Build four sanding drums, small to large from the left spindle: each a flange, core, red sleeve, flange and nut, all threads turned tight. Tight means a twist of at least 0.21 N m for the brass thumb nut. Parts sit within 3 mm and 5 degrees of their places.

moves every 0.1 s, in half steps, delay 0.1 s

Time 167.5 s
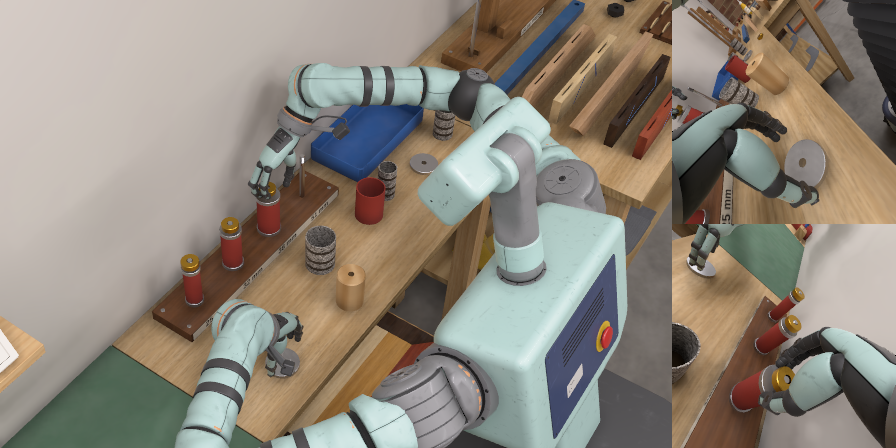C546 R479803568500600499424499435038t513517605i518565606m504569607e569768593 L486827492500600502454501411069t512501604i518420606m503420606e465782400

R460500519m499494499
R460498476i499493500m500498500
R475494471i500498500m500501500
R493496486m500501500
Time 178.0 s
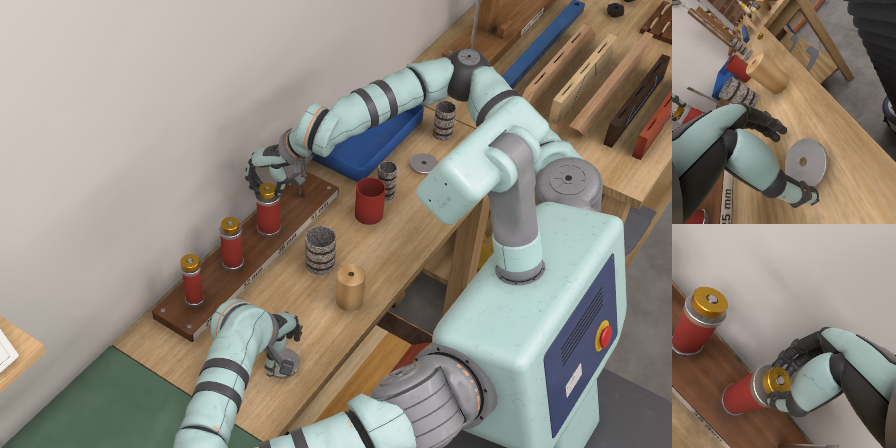C546 R477804567499600500411499546023t507521604i521556605m504558605e565755591 L486827493500600501454501411069t512501604i518420606m503420606e465782400

Rt512524492i497485494m500491496
R504496501t505508499i498495499m500497499
Rt499500500i499501500m500501500
Rt500499500i499502500m500501500
R506492502t501499500i500502500m500502500
R504476500498502499500t501498500i500502500m500503500
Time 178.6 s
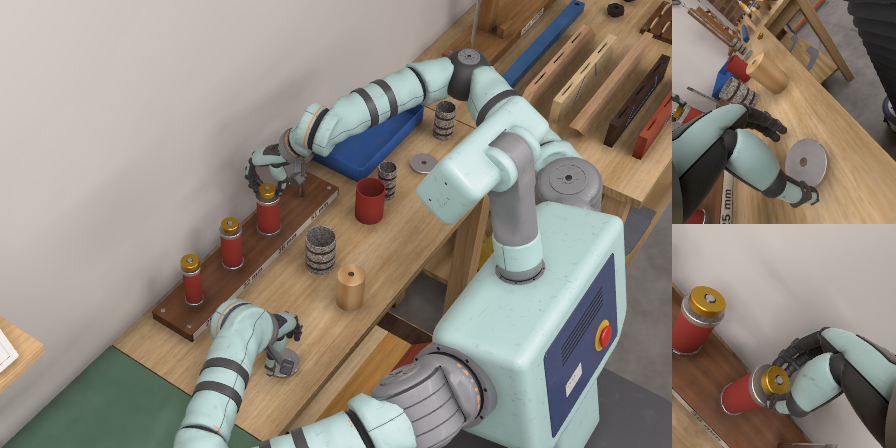C546 R477804567499600500412499547027t506519604i520559605m504559605e565755591 L486827493500600501454501411069t512501604i518420606m503420606e465782400

R506460500t501497500i500502500m500503500
R517446507500500500500t503492500i499508500m500508500
R532442517500496500500t504488500i498513500m500513500
R554458532500494500500t504484500i498517500m500517500
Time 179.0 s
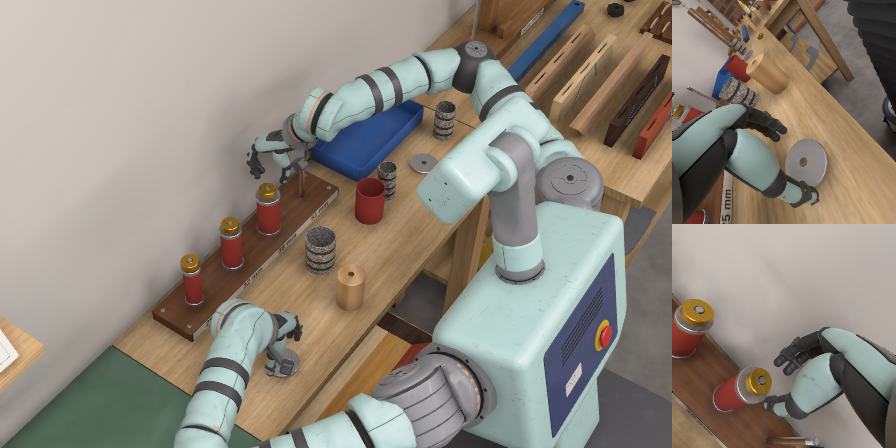C546 R479795569499600500412499547037t508514604i520564605m503565605e567751591 L486827493500600501454501411069t512501604i518420606m503420606e465782400

R573480544500492500500t503486500i498514500m500513500
R585504553500492500500
R589522557500492500500e597508521
R588532554501490498500e600504514
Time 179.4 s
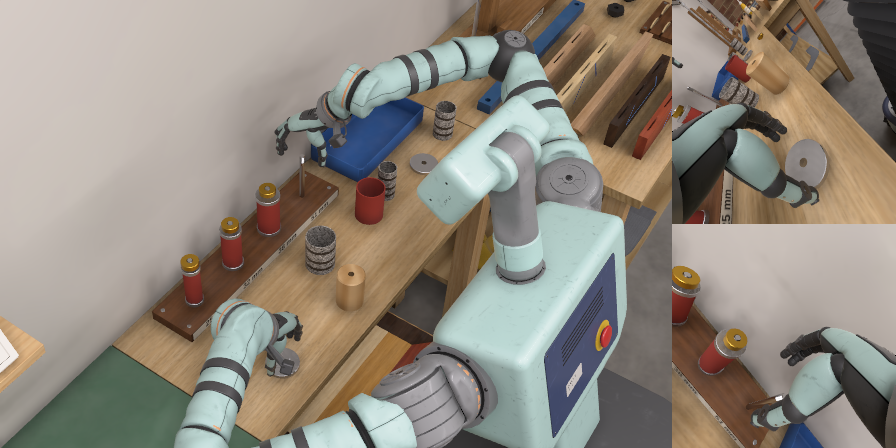C546 R495793579498600500409498542068t512500604i518580605m503580605e583750597 L486827493500600501454501411069t512501604i518420606m503420606e465782400

R587536552501490498500
R586536553500492500500
R586538553500492500500
R587538552500492500500
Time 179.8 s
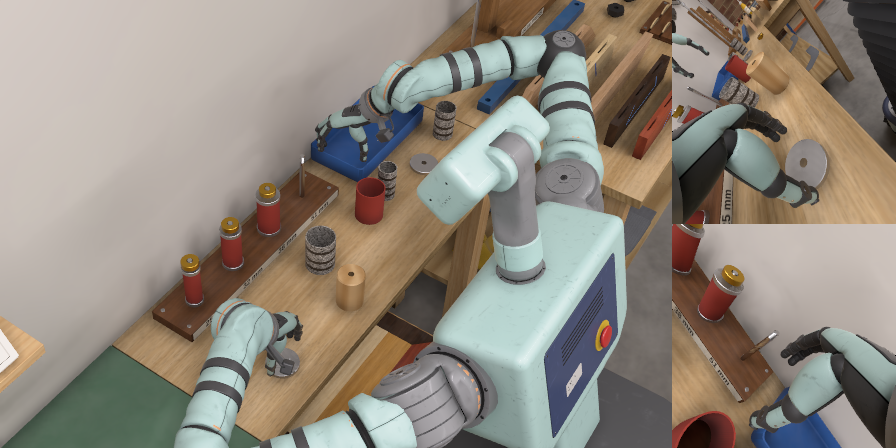C546 R513802591498600500407498536069t512498604i518580605m503580605e606750599 L486827493500600501454501411069t512501604i518420606m503420606e465782400

R587538552501492498500
R585538553499492497500
R581536551500492500500
R567528542500492500500
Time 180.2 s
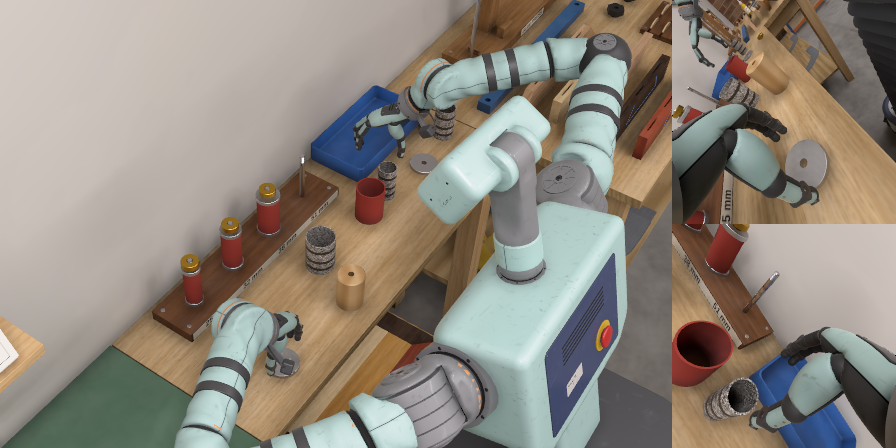C546 R532811604499600500405499530069t512498604i518580605m503580605e625748594 L486827493500600501454501411069t512501604i518420606m503420606e465782400

R552520531500494500500
R544518524500496500500
R542516523501496498500
R541518522501496498500
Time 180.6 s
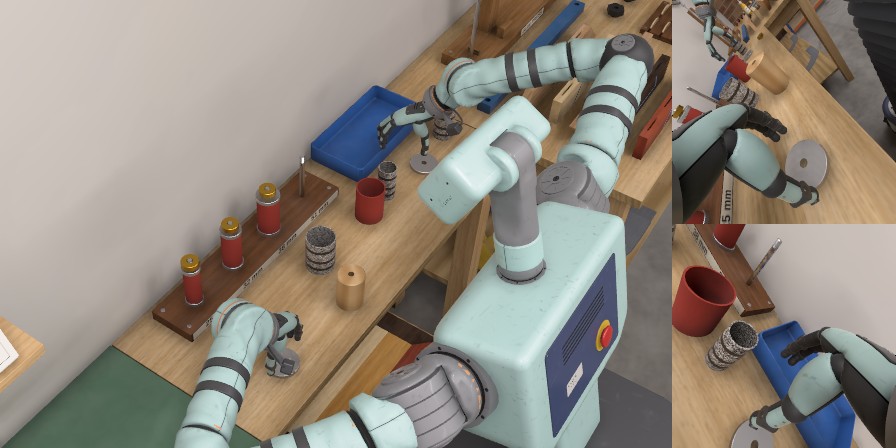C546 R543816611498600500403498526069t512498604i518580605m503580605e633746590 L486827493500600501454501411069t512501604i518420606m503420606e465782400

R537522521500496500500
R536522523500496500500
R535522520500496500500
R530528516
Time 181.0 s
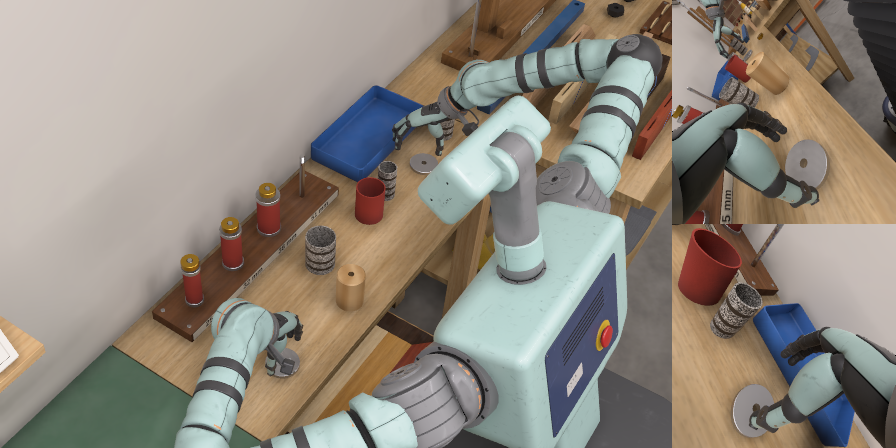C546 R551821617498600500403498523069t512498604i518580605m503580605e636745588 L486827493500600501454501411069t512501604i518420606m503420606e465782400

R522530511502498501500
R511518504
hold
hold
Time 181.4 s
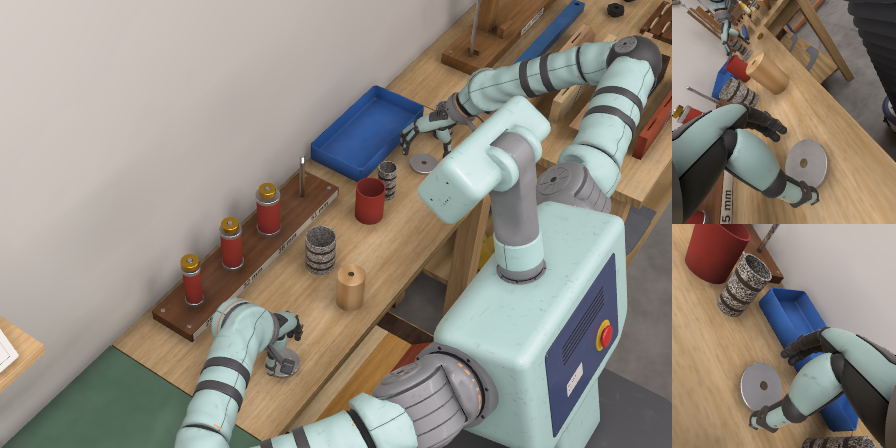C546 R555827619498600500402498521069t512498604i518580605m503580605e636746589 L486827493500600501454501411069t512501604i518420606m503420606e465782400

hold
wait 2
R499496497
hold
hold
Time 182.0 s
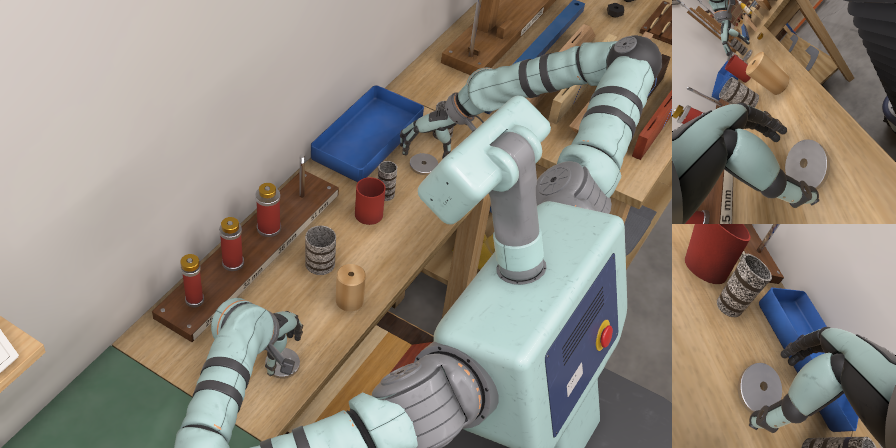C546 R555827619498600500402498522069t512498604i518580605m503580605e636746589 L486827493500600501454501411069t512501604i518420606m503420606e465782400

hold
R501508498501500498500
R501522498499498497500
R501528498
R501526498t501505500i500498500m500497500
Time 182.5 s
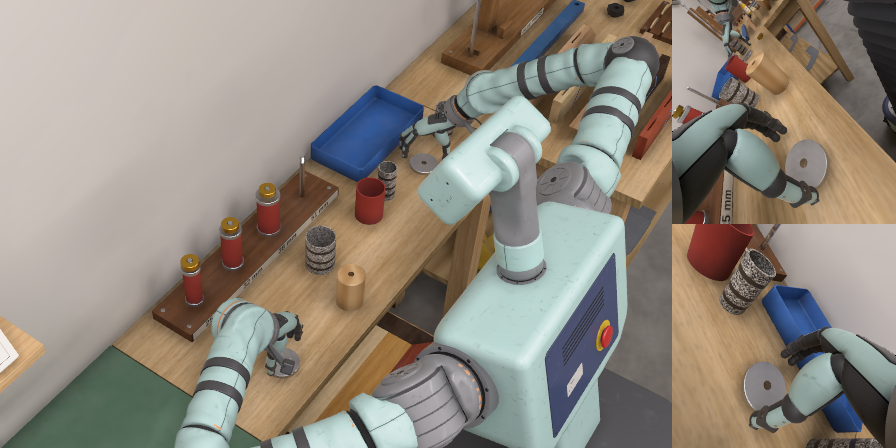C546 R555829619499600500402499521069t512498604i518580605m503580605e635747590 L486827493500600501454501411069t512501604i518420606m503420606e465782400

R501516498t501510500i500492500m500492500
R501506496t500507500i500488500m500488500
Rt500507500
Rt500507501i500496500m500495500
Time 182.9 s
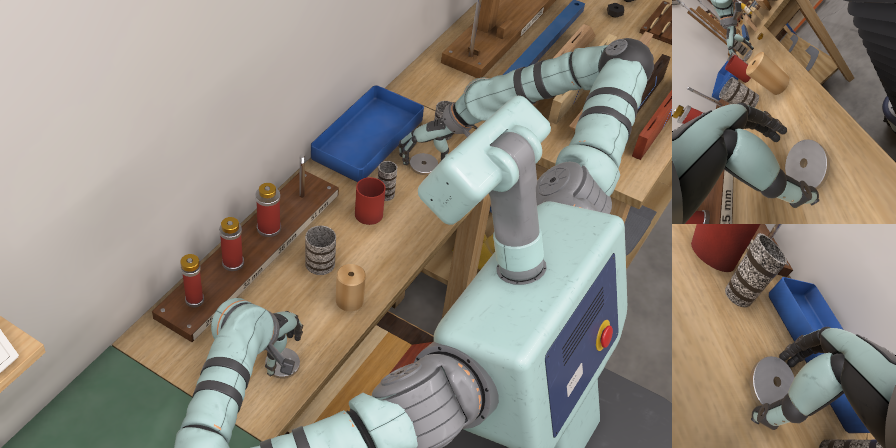C546 R554833619499600500402499521058t512503604i518573606m503575605e633748591 L486827493500600501454501411069t512501604i518420606m503420606e465782400

Rt501503501i499500500m500501500
Rt501508501i500497500m500499500
Rt501511500i500494500m500498500
Rt501512500i500493500m500497500
hold
